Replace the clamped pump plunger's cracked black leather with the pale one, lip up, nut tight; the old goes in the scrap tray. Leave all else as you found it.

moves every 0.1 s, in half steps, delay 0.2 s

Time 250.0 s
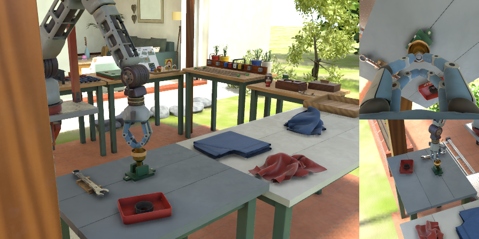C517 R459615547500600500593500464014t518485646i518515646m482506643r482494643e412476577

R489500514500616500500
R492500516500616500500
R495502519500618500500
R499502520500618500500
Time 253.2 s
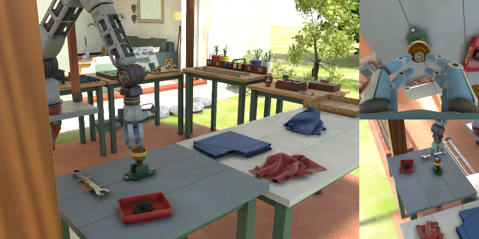C517 R456616549500600500553500415027t518478647i518521646m482521647r482479647e411475577

R519500492500384500500
R518500497500384500500
R517500501500384500500
R517500504500384500500
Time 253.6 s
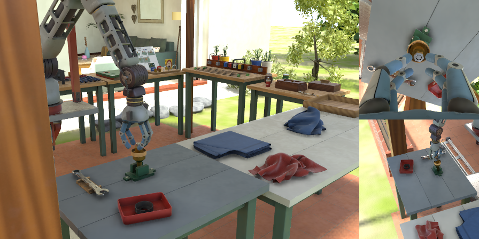C517 R460616547500600500599500485027t518478647i518521646m482521647r482479647e413477577

R518500507499384502500
R514500511499384502500
R513500513500384500500
R510500516500384500500
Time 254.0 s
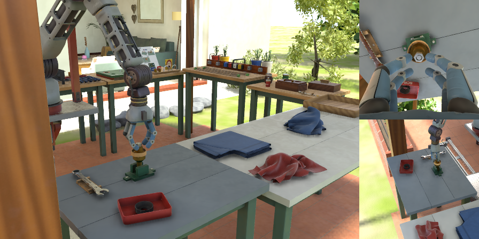C517 R464616549499600500569501573027t518478647i518521646m482521647r482479647e415478578

R506500518500384500500
R500500518500384500500
R497500516500392500500
R497500510500432500500
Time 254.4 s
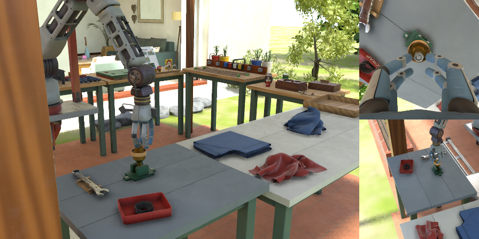C517 R465616552500600500500500600027t518478647i518521646m482521647r482479647e415477580

hold
R499500502500496500500
hold
Rt500502500i500499500m500498500r500502500
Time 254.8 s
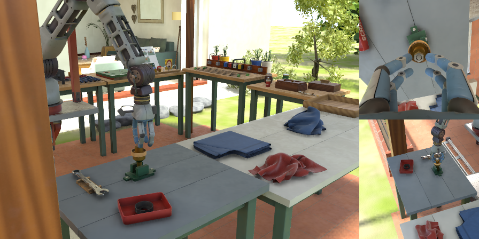C517 R464616553500600500460500592027t518478647i518521646m482521647r482479647e415477581

R500500500500504500500t500505500i500495500m500494500r500505500
R501500498500514500500t500509500i500492500r500505500
R502500491500554500500t500505500i500495500m500494500r500506500
R503500484500596500500t500500499i500495500m500494500r500506500
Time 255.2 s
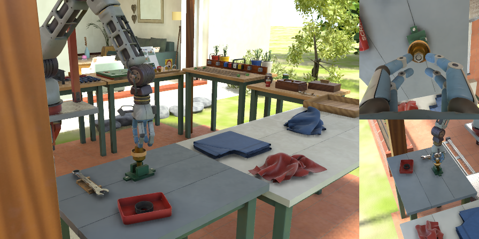C517 R464616554500600500462500593021t518482647i518519646m482518647r482481647e415477581

R500500482500616500500t500499499i500500499r500506500
R497500482500620500500t500507498i500493498m500494498r500505498
R492500481500622500500t500512496i500488495m500490495r500510495
R488500483501622498500t500515495i500482493m500486493r500513493
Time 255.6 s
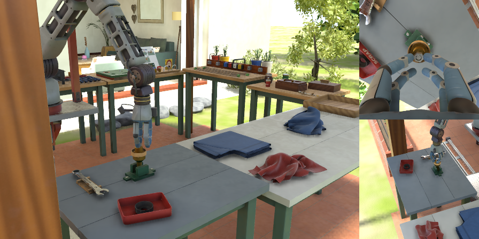C517 R465616550500600500530500595018t518482647i518516647m482512647r482488647e415478579

R484500487501620498500
R484500492500620500500m500492496
R483500496500622500500i500482493
R482500500500622500500
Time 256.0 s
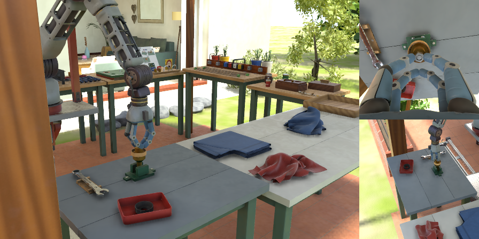C517 R462616547500600500593500536015t518485646i518516646m482505643r482494643e413477577

R481500505500622500500
R482500509500620500500
R486500511500620500500
R489500514500620500500
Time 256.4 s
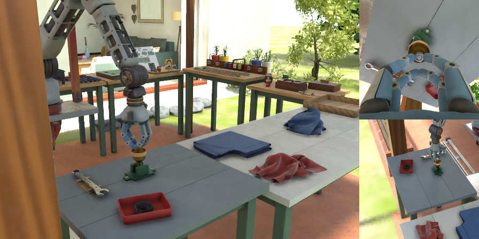C517 R458616548500600500586500449015t518485646i518516647m482505643r482494643e412476577

R492500516500622500500
R495500519500622500500
R499500520500622500500
R503500518500620500500
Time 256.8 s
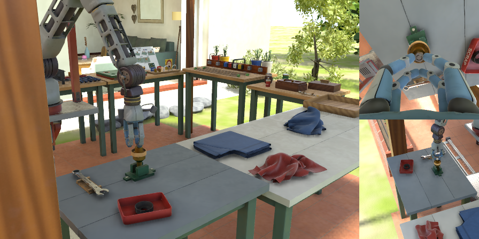C517 R456616551500600500514500401014t518485647i518516647m482505643r482494643e411474579

R507500516500620500500
R510500516500622500500
R513500513500622500500
R515500510500622500500
